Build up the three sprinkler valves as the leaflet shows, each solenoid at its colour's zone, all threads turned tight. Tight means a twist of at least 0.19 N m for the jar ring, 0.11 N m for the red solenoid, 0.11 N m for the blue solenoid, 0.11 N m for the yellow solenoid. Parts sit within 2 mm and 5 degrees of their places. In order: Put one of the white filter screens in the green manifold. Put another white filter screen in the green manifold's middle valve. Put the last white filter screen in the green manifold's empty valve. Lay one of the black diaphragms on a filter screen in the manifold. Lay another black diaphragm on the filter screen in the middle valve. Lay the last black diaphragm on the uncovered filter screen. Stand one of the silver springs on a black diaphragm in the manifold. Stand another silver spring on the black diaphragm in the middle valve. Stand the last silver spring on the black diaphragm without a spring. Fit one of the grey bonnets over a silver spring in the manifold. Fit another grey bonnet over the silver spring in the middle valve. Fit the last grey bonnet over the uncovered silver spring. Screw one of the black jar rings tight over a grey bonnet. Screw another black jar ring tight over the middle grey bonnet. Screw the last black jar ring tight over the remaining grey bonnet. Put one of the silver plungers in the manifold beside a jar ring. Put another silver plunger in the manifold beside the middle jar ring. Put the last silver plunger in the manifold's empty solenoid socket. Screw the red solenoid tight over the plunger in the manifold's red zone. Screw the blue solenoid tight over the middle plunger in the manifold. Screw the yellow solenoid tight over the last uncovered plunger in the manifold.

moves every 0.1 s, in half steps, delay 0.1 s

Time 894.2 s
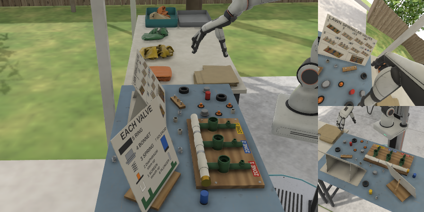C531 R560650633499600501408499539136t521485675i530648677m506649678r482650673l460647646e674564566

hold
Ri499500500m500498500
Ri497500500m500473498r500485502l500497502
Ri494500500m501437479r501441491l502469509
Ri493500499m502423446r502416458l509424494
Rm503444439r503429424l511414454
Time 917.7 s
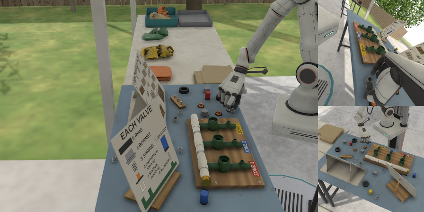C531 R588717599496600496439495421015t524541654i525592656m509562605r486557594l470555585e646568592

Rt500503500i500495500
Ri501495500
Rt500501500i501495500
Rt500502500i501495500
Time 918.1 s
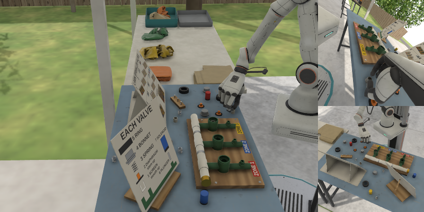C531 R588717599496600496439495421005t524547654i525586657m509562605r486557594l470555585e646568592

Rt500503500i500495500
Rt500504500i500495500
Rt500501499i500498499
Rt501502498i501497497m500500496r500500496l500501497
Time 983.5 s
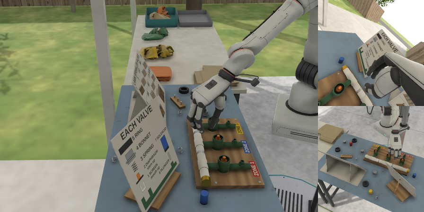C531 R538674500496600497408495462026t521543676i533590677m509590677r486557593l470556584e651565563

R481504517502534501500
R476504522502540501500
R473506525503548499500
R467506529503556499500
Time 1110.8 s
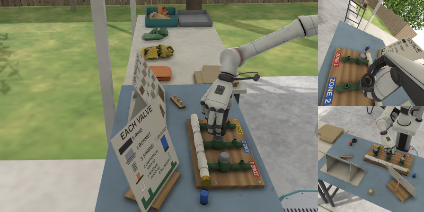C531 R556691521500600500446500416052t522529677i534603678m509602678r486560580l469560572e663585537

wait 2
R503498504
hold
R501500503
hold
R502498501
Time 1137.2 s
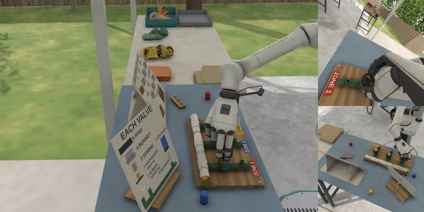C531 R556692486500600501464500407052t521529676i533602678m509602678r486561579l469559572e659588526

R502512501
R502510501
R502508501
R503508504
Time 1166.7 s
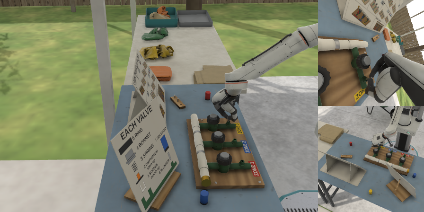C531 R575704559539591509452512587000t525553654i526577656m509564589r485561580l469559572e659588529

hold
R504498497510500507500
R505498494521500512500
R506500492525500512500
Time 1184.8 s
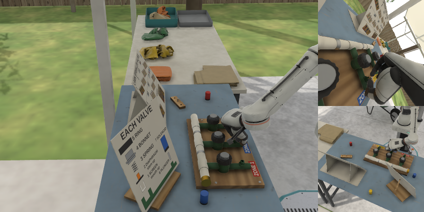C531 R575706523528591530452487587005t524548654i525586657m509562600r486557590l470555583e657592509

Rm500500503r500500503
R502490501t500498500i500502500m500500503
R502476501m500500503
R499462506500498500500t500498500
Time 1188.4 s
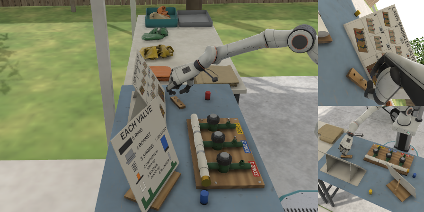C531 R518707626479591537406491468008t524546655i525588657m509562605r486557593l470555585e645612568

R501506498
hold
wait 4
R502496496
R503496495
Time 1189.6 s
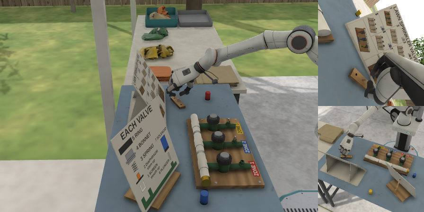C531 R518708626478591536406490468008t524546655i525588657m509562605r486557593l470555585e644613568

R503520499
R503526499
R503522499
R503518499
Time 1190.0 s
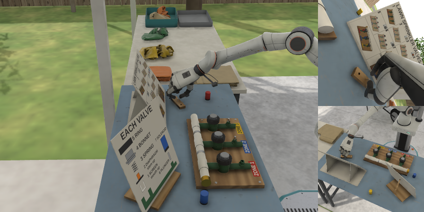C531 R518713626479591536406490468008t524546655i525588657m509562605r486557593l470555585e643615569

R503510499
hold
R503500499
hold
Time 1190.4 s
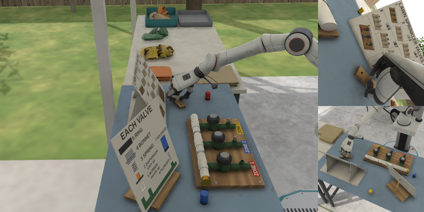C531 R518715626478591536406490468008t524546655i525588657m509562605r486557593l470555585e643616569

hold
Rt500504500i500497500
Rt500506500i500495500
Ri500495500
Ri501494500
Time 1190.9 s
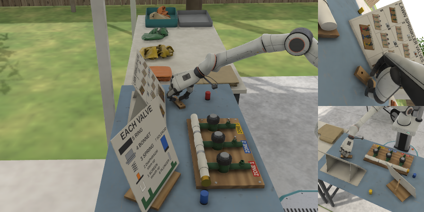C531 R518716626478591536406490468002t524550655i525585657m509562605r486557593l470555585e643616569

Rt500502500i501494500
Rt500502500i501494500
Rt500503500i500494500
Rt500501499i500498498
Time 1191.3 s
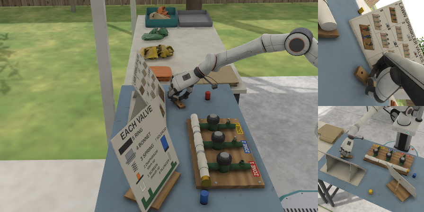C531 R518716626478591536406490468000t524552655i526579658m509562605r486557593l470555585e643616569

Rt501504497i501495496m500500497r500500497l501501497
Rt502508495i502492494m500499495r500500496l501501496
Rt502509496r500500496
Ri501492496m500500495r500500496l501501496
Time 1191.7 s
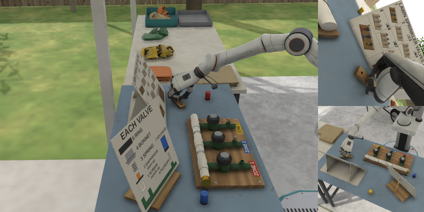C531 R518716626478591536406490468000t524553654i527577656m509561601r486557590l470556581e643616569

Rm500500495r500500496
Rr500501496l501501497
Rm500500496r500501496l500501497
R501496498m500500496r499501496l500501497
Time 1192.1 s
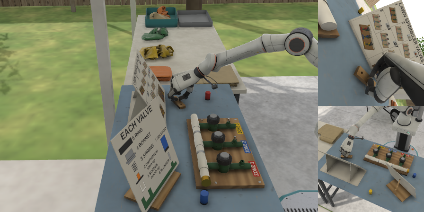C531 R518716626478591536406490468000t524553654i526577656m509561596r486558585l470557577e643616569

R501488498
R501480498m500501496r499501497l500501497
R503468499
R504458495
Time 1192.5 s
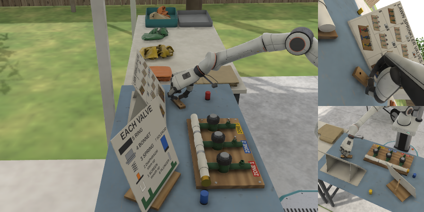C531 R518713626478591536406490468000t524553654i526577656m510562591r486558581l469559574e643615569

R505436489500502500500m500502498r500502498l500500499
R510418478500506500500
R517410459501512498500
R525416441500516496500
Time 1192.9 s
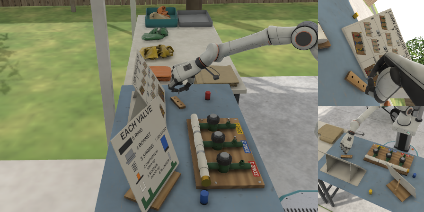C531 R519699623479590537405490471000t524553654i526577656m510564589r486560579l469559573e647608566

R525436432500518496500
R526456435502518496500
R524472439501518494500
R525478443501518494500
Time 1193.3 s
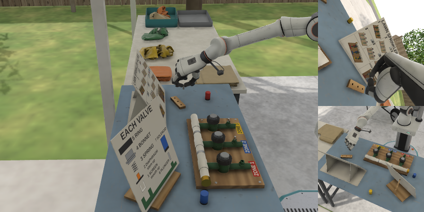C531 R525686609485591539402491484000t524553654i526577656m510564589r486560579l469559572e654596555

R525482443500516496500
R524484440500516496500
R524486439501518494500
R527488433501520494500
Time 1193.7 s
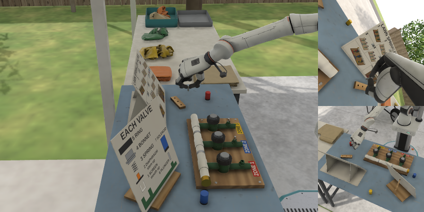C531 R530683597492591540400493496000t524553654i526577656m510564589r486560579l469559572e659590547

R532488422501522494500
R536488413501524494500
R538490405501528494500
R541492400499530493500
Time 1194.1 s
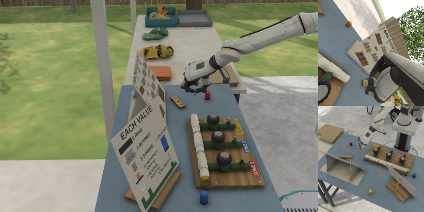C531 R537680580502592540401496513000t524553654i526577656m510564589r486560579l469559572e664585539

R542492396499530493500
R542494396500530491500
R542494396500530491500
R543496399497530492500
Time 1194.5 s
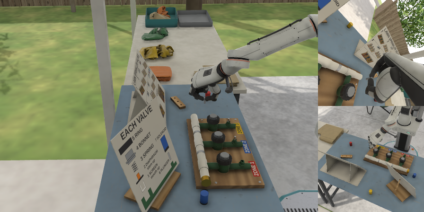C531 R546679558514592538406500535000t524553654i526577656m510564589r486560579l469559572e667583530

R543496399497532492500
R543496399495530491500
R543498399495530491500
R543498399495530491500
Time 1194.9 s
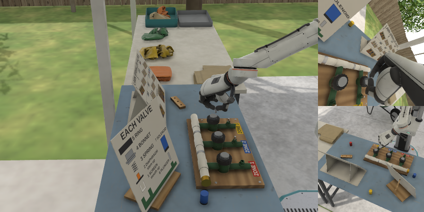C531 R555678536524592531416504555000t524553654i526577656m510564589r486560579l469559572e667583522

R543502399495530491500
R544506401495530491500
R544510401495530491500
R544516401495530491500
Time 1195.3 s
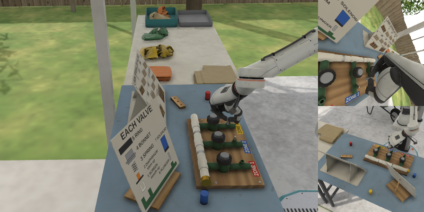C531 R565679513533592521431508572000t524553654i526577656m510564589r486560579l469559572e664586514

R542528405494528493500
R538540414494526495500
R532554433495522496500
R525568452498516495500
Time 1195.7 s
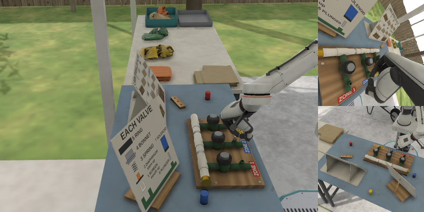C531 R572684495538592512445512583000t524553654i526577656m510564589r486560579l469559572e659591506

R517570473497508496500
R510560487496504498500t501509496i501492497r500501500
R505542498
R502526501
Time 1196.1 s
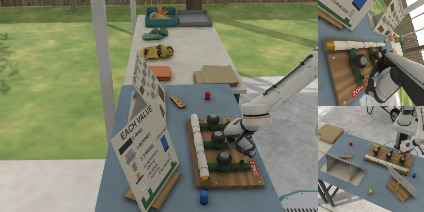C531 R576699488541591508453514587000t524553654i526577656m510564589r486561579l469559572e655596502

R502512501
hold
hold
hold
hold
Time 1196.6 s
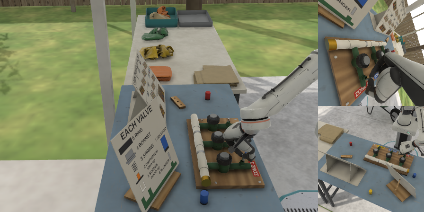C531 R576702487541591508452514587000t524553654i526577657m510564589r486561580l469559572e654597501

hold
R502498505
hold
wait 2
R504500502503500504500
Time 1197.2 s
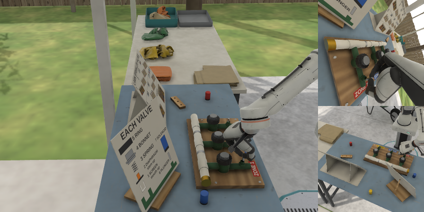C531 R576702488541591507453514587000t524553654i526577657m510564589r486561580l469559572e654597501

R503504504506500507500
R501506503
R500504504
R499504506
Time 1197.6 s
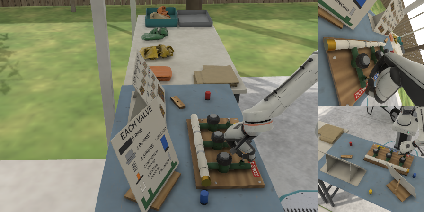C531 R575703488538592510452511587000t524553654i526577657m510564589r486561580l469559572e654597501

R499504506
hold
R503500504
hold
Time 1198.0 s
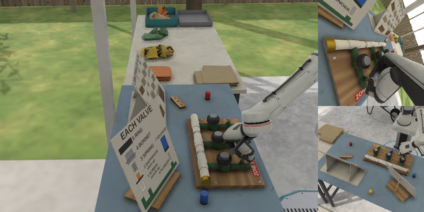C531 R575704489538592510452511587000t524553654i526577657m510564589r486561580l469559572e654597501

hold
R503498499510502507500
R504498495519502511500
R505500494524500514500
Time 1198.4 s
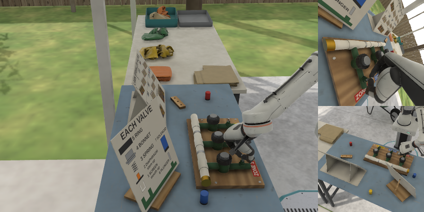C531 R575704489536592512453507588000t524553654i526577657m510564589r486561580l469559572e654597500

R504502495524500511500
R506508496520500509500
R504512497514500507500
hold
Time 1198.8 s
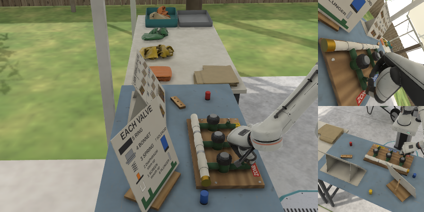C531 R575705488528592527453489588000t524553654i526577657m510564589r486561580l469559572e654600495

hold
hold
Rt501507497i501494497
Rt500502499i500498499
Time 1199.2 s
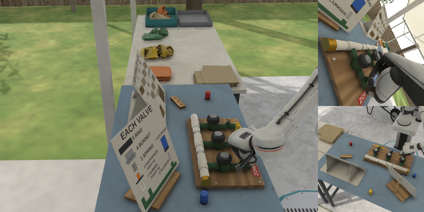C531 R575706488527592530453486587000t524553654i526577657m510564589r486561580l469559572e653602493

Rt500499500i500501500
Rt500499500i500501500
Rt500498500i500502500
Rt501497500i500502500
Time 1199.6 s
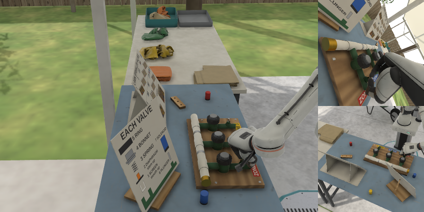C531 R575706488527592530453486587000t523552654i526579657m510564589r486561580l469559572e653602493

Rt500494500i499507499m500499503r500499502l500499502
Rt501494501m500499508r500496505l500499504
Rm499499508r500497509l501498504
Rt501500500m499500509r500499506l501498508
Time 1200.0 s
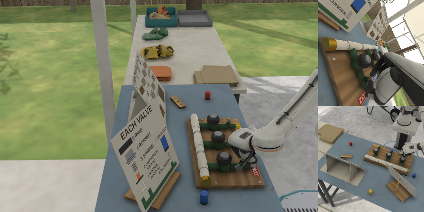C531 R575706488527592530453486587007t524546654i525585656m510563594r486558583l468558575e653602493

Rt500502500m499499507r500500504
Rm500499507r500500503l501499506
Ri500499500r500500503
Rm500500503r500500503
